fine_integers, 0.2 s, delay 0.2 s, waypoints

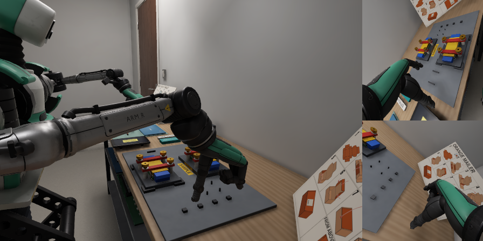R 464 -361 146, 2 0 -100, 100 1 2, 70, tips 15 -12 123, 15 101 125, 6 44 74, -10 40 66, -21 39 60. L 420 238 182, 0 -1 -100, -77 64 -1, 96, tips 15 12 123, 24 -106 124, 6 -106 125, -10 -40 66, -22 -39 59. Base. Camera 213 -714 400, 40 89 -23, 91 -41 1
46425,-36103,14590,22066,22191,172,6952,1491,-1222,12300,1488,10088,12518,593,4373,7406,-978,4023,6581,-2133,3933,5956,42049,23806,18238,13339,-28387,191,9600,1480,1195,12308,2388,-10569,12433,625,-10641,12541,-1004,-3971,6552,-2161,-3937,5946,0,0,0

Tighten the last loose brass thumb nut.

46424,-36093,14617,22064,22193,173,6917,1497,-1131,12326,1492,10455,12348,577,4390,7365,-985,4070,6623,-2066,3943,5893,41979,23736,18088,13291,-28404,163,9600,1478,1189,12344,2394,-10565,12442,621,-10627,12567,-992,-3987,6518,-2141,-3938,5950,1,17,3
